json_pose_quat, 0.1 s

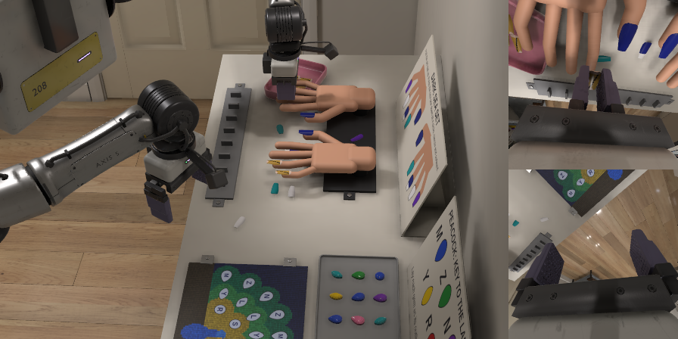R 505 -141 275, 0 0 -100, 0 -100 0, 94. L 359 371 94, 0 0 -100, 50 -87 0, 15. Base. Camera 1234 -853 1232, -46 58 -67, 81 58 -6
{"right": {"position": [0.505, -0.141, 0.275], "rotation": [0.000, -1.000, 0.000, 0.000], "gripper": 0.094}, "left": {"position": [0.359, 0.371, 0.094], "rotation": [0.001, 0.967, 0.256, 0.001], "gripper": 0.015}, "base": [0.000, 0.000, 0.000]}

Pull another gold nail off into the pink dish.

{"left": {"position": [0.339, 0.422, 0.094], "rotation": [0.000, 0.966, 0.257, 0.001], "gripper": 0.000}}
